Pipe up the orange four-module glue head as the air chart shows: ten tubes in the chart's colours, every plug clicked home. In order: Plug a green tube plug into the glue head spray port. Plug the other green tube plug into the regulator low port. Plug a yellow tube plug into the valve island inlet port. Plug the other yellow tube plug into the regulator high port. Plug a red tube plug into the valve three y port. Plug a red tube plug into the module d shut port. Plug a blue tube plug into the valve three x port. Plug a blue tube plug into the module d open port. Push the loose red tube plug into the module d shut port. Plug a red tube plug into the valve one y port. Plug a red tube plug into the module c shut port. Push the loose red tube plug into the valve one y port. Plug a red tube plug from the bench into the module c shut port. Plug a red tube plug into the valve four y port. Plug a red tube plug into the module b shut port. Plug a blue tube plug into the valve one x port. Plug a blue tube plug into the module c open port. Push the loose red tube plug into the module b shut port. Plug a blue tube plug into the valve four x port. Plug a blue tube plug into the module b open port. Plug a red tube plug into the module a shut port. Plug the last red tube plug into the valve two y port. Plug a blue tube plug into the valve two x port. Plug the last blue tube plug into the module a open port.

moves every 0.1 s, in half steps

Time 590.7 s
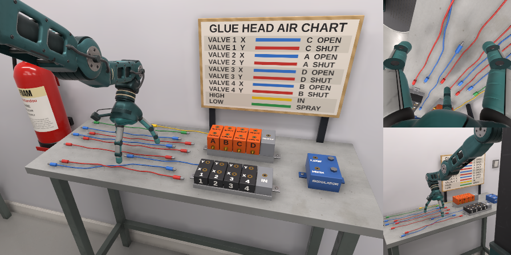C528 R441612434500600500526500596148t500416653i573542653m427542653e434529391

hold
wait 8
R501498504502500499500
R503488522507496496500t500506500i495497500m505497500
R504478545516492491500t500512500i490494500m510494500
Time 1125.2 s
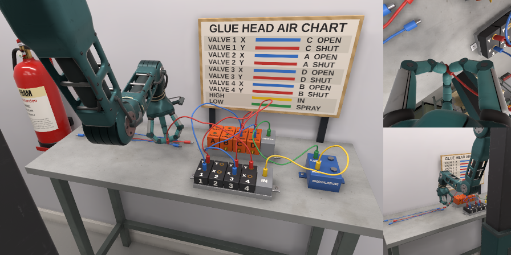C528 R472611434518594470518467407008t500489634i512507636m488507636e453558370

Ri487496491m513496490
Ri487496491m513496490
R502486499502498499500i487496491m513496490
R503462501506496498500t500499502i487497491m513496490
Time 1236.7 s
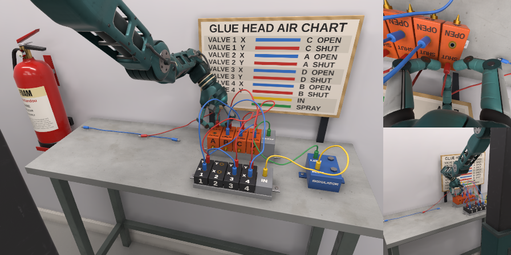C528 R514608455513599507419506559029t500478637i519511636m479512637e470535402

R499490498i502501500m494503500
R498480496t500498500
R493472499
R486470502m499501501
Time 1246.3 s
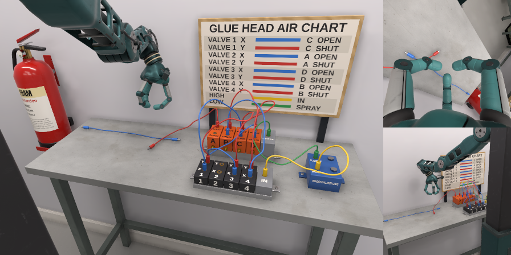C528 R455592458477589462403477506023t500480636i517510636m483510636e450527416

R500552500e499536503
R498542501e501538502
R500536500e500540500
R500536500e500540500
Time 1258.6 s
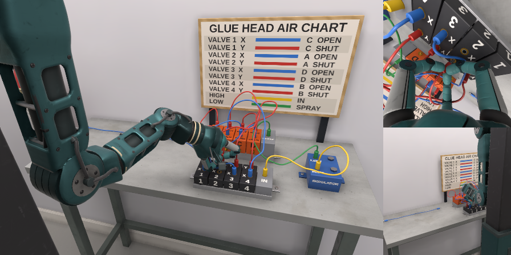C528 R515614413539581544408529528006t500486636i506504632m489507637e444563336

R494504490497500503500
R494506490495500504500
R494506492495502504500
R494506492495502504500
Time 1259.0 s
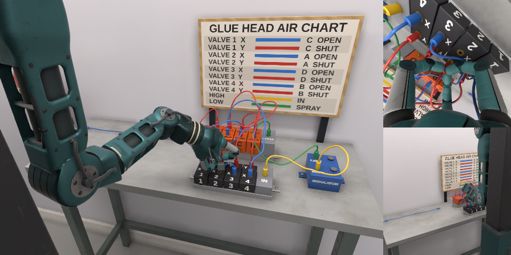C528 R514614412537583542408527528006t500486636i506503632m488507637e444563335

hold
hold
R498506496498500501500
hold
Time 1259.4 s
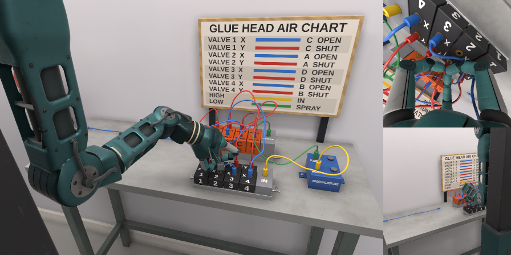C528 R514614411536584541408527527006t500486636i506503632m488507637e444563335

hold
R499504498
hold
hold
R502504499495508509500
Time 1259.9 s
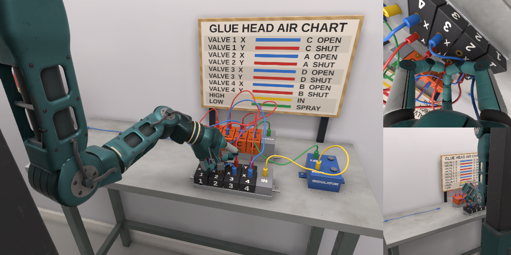C528 R513614411536584541408526528006t500486636i506503632m488507637e444563335

R503506501491514519500
R501506502485512521500
R500506500482504520500
R499506498479500517500
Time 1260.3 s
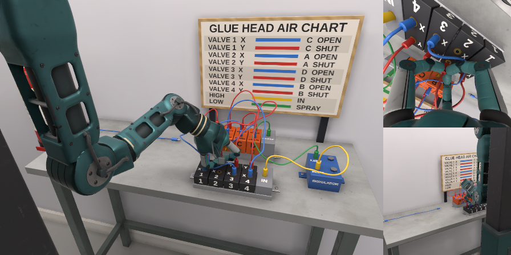C528 R514615411526592530406517531006t500486636i506503632m488507637e447563342

R498504496481500517500
hold
R498502496495502504500
hold
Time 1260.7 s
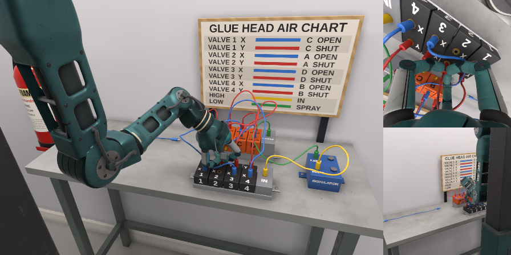C528 R513615411521595524406513531006t500486636i506504632m488507637e450563346

R499502498498500501500
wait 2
Rt500506497
Rt500503498i502501501m505497496
Rt500499499i507504503m499500498
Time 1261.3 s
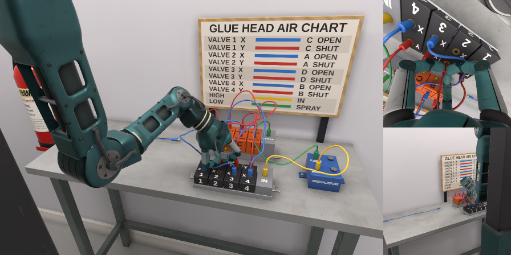C528 R513615411521595523406513530007t500486636i507504632m488507637e450563346

Rt500496500i510506504m496502499
Rt500495500i510506504m495503499
Ri508505503
Ri507504502
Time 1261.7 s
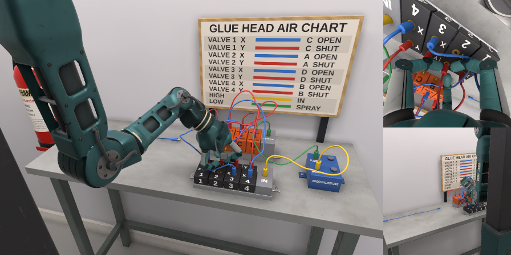C528 R513615411521595523406513530020t500481636i515509636m484509636e450563346

Ri505503502
Ri505503502
R501500502496502500500t500501500i504502502
R502498506489504500500m501500501
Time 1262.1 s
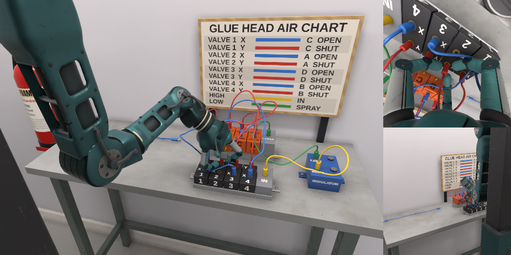C528 R514615411521596521406514530023t500481636i518510637m483510636e451563347

R503498507485506500500
R503498507484506498500i502501501
R503498507486504497500i501500501
R505496507487504499500
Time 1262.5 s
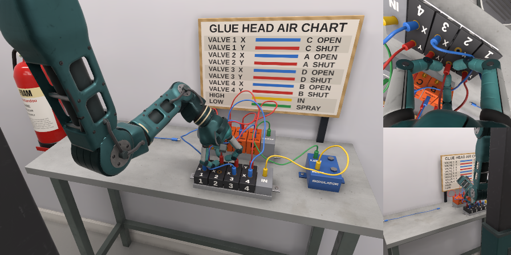C528 R514615412522597510407518532022t500482636i519511638m484509637e453563353

R505496507487504499500i499500500
R505496507487504499500t500499501
Ri498499500
R502498504i498499499m500500499
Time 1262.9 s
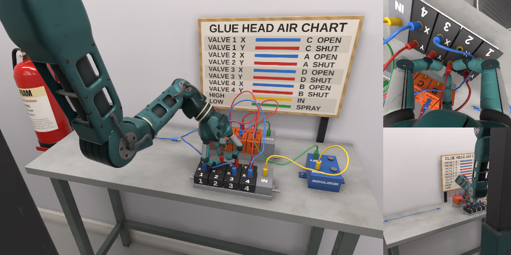C528 R515615412522597502408521532022t500481637i518510638m484509637e456562358

R501498502
Rm499500499
hold
Rt500499500i499500500
Rm499501501
hold
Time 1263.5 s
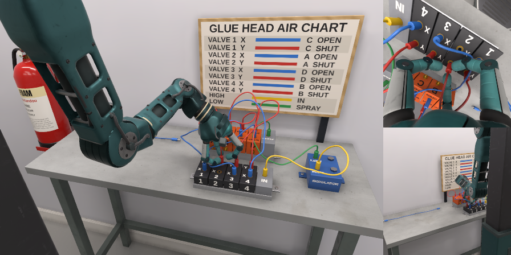C528 R515614412522597502408521533021t500481637i516509637m484509636e456562358

R497500499
R497502497t500500499i499500500
R497502497t500505500i495497500m504498500
R497502499498500501500
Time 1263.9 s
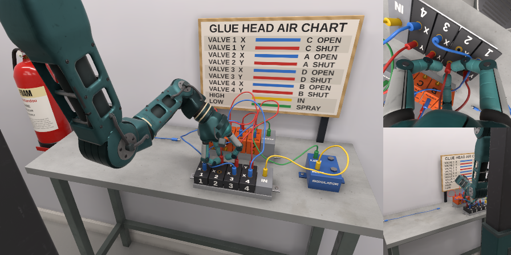C528 R515615412523597502408521533017t500483636i514508637m485509637e455562357

Rm504497500
R500500500t500504500i495497500m504497500
Rt500504500i495497500m504497500
Rt500504500i500500499m501500500
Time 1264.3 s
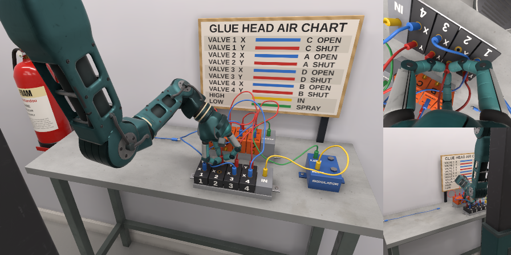C528 R515614412522597502408521532009t500487637i511506638m488507638e455562358

Rt500503497i494497495m506497496
Rt500509494i487493490m512493491
Rt500509492i486492489m514492489
Rt500509494i486492490
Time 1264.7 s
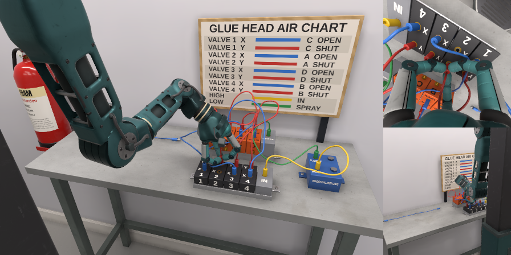C528 R514615412522598501408520532008t500489636i510506637m488507637e455562358

R501502502t500510493i484491488m515491488
R503504501t500511493i483490487m517490487
R503508501t500512491i482489485m518490485
R503512501
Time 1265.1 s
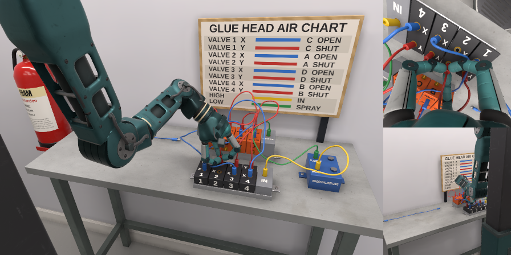C528 R514615412522597502408520532007t500490636i510506636m488507637e455562358

R503514501
R504518500
R504522500
R504524500
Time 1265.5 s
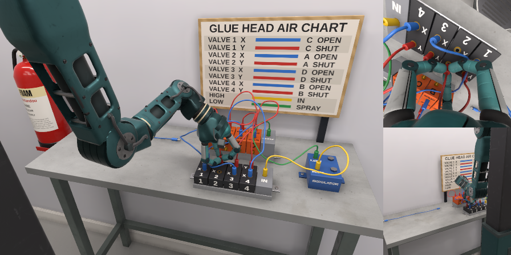C528 R514615412523597502408521532007t500490635i510506636m488507636e456562358

R504528500
R504530500
R504530500
hold
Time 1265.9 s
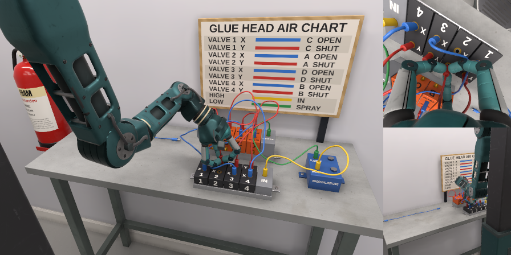C528 R514617412523597502408521533007t500489635i510506635m488507636e456562358

hold
hold
hold
R502516499
R502510499
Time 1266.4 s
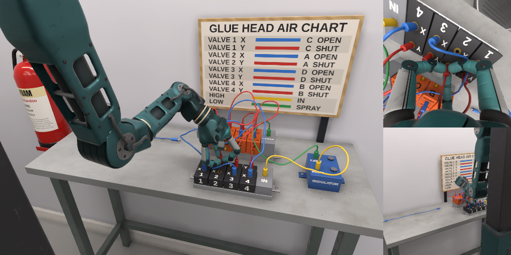C528 R514617412523597502408521532007t500489635i510506635m488507636e456562358

R503504501
R502500499t500511492i483490487m518490486
R502498499t500507495i488493491m513493490
Rt500499499i498499497m503498497
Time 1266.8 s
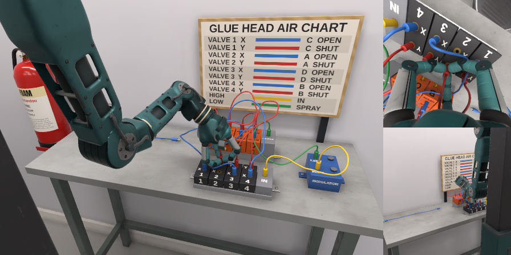C528 R514616411522598502408520532007t500489635i510506636m488507636e455562357

R503500501t500493501i506503500m496502500
Rt500492501i507504500m495503500
Rt500492501i508504501m495503501
hold
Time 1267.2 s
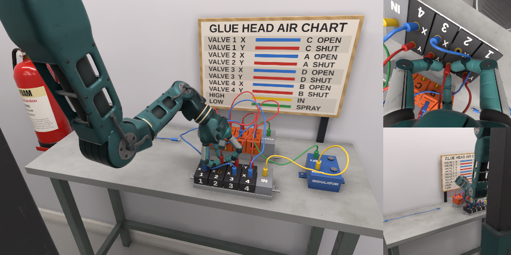C528 R515616412522598502408520532020t500481636i516509636m484509636e455562358

Rt500496500i504503501
Rt500497501i503502501
R500496500499504509500t500498501
R500490500501506517500
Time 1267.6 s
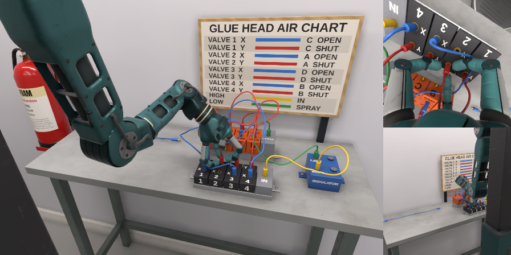C528 R514616411518598501407517534024t500479636i518510636m483510637e456562358

R503488501500508522500m501500500
R503488501500508520500t500500501i500500501
R502492499500516515500
R500498500500524511500t500500501
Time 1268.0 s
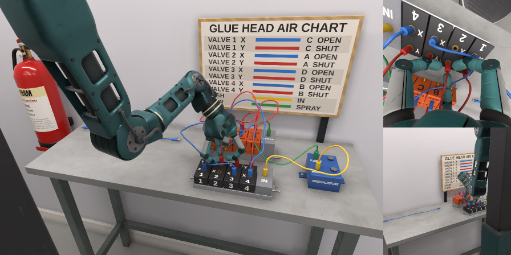C528 R514614411506600501409505542023t500480637i518510637m484509637e460560362

R498502501499530509500i499500501
R499500503500530506500t500501500
R499500503500530506500t500502499i500500501
R498500501500528506500
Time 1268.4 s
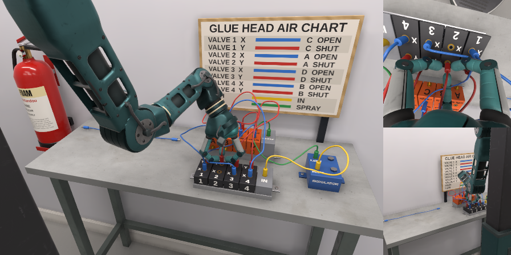C528 R514614412501600500420501560020t500481637i515509637m484509637e463559366

R498500501500518504500
hold
hold
R496504502i503502501
R497506503t500503500i498499501m502499500
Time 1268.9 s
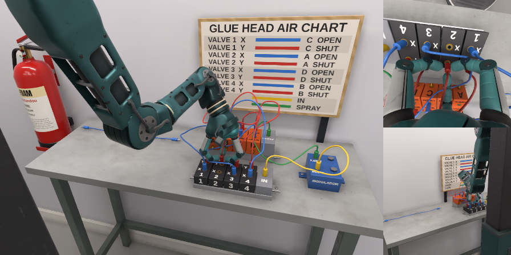C528 R514614411500600500423500564019t500481636i515509636m484509637e464558368

R497506503t500505500i496498500m504497500
hold
Rt500505500i496498500m504497500
Rt500504500i496498500m505497500
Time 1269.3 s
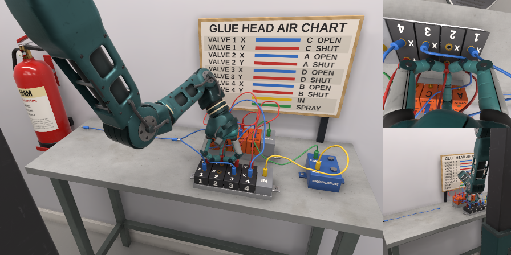C528 R514615412500600500423500564010t500486637i510506636m488507637e464558368

Rt500500499i499500500m501499499
Rt500505496i493496495m508496494
Rt500511492i487492489m514492488
Rt500514490i483490485m518490485
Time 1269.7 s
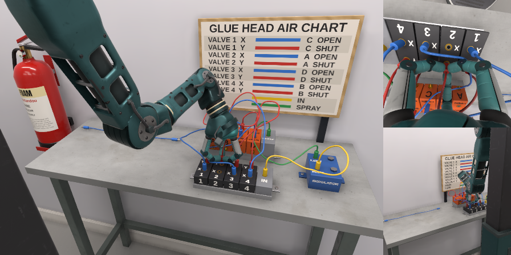C528 R514615412500600500423500564007t500487636i509505636m489506636e464558368

R500502500t500513491
R500506500
R500510500
R500512500m517490486
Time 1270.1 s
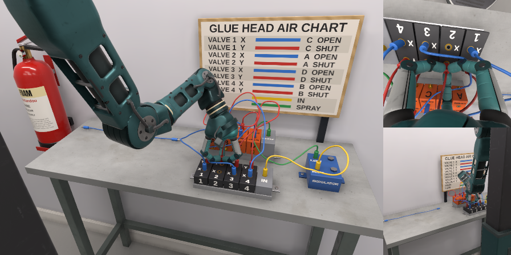C528 R514615412500600500423500564007t500488636i509505636m489506636e464558368

R500516500
R500518500
R500522500
R500524500
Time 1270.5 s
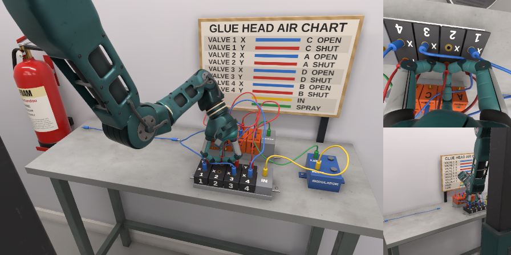C528 R514616412500600500423500564007t500488636i509505635m489506636e464558368

R500524500
R500522500
hold
hold
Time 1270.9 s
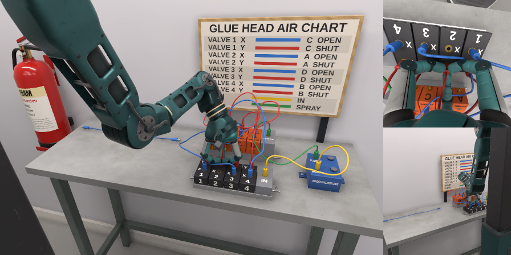C528 R514617412500600501423500564007t500488635i509505635m489506636e465558368

R500510500t500515490i481489484m519489484
R500502500t500516488i479488481m521488481
R500500500t500511492i485492488m516491487
Rt500501497i498499496m504498495
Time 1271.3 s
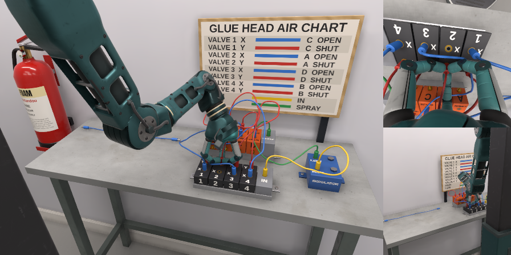C528 R514617412499600500423500564007t500488636i509505636m489506636e464558368

Rt500493501i507504501m495503500
Rt500492501i509505501m493504500
Rt500492502i510506502m492504502
Rt500497501i509505502m495503501
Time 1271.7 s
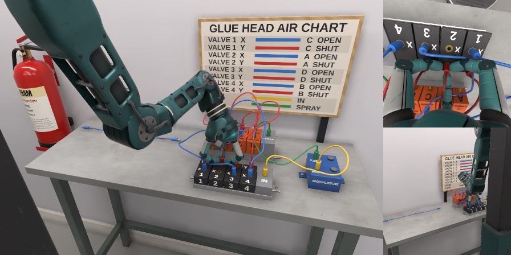C528 R514617412500600500423500564020t500480637i514508635m484509636e464558368

Ri508504502
R496498500t500499500i508505502m497502500
R496488500t500496500i510506502m495503500
R496478500500496500500i510506502m495503500
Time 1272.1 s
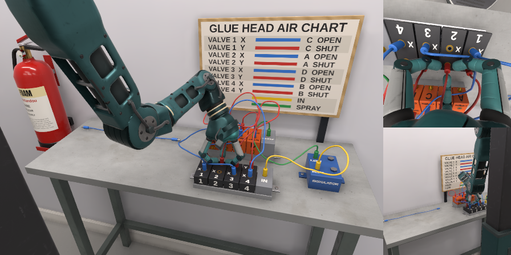C528 R514616412500600500423500564028t500478637i519511636m480512636e464558368

R497472499505482496500i510506502m496503500
R497470497508470492500
R492468492511462489500
R489466489514462486500i504502501
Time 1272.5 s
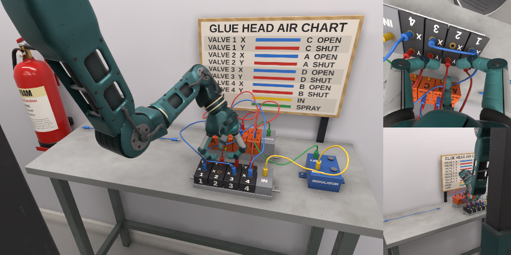C528 R514610411504600505412501548037t500475637i525515637m476514637e460560362

R487464479515468485500i502501501m501500500
R485464476517474484500i500500501
R490476482511486489500i497498500m502499500
Ri495497499
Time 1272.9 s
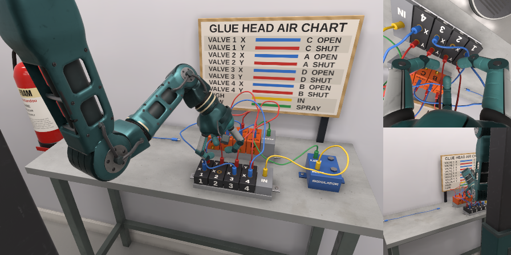C528 R512604407512598516405506531037t500475637i526515637m478513636e453563350

Ri495497499
R503500501500500500500
Rm501500500
R499500498
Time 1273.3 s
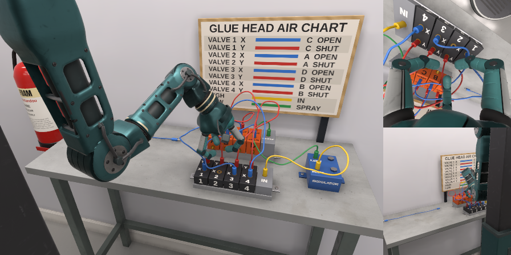C528 R512603407512598516405507531033t500475637i522512637m478513636e453563350

hold
hold
hold
R493482483508496494500
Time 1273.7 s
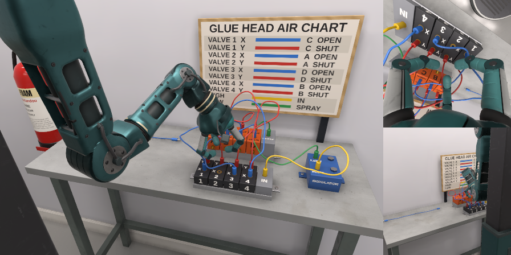C528 R512603407512598517405507531033t500475637i521512636m479512636e453563350

R485462463516492487500
R479448450519490483500
R477444449517492484500
R473446457511494491500
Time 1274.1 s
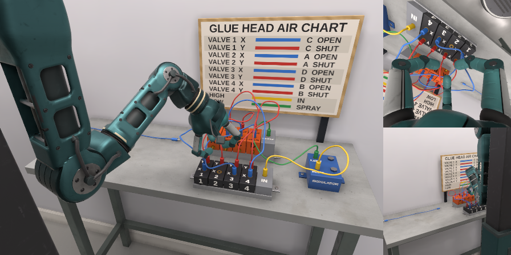C528 R509594399521594529405513527033t500475637i521512636m479512636e443563336

R465448469505498496500
R441448483
R413448495498500501500
R397464517498498501500
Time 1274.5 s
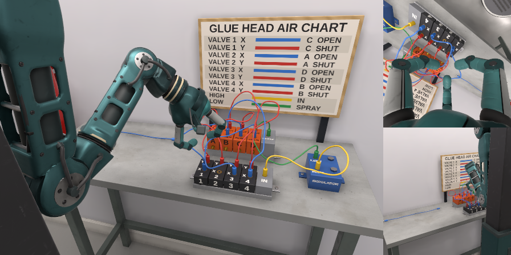C528 R497582395522592531405514526032t500475637i521512636m479512636e441562329

R392484543497494503500
R403504569494480507500
R419518590492466512500
R435530603489454515500
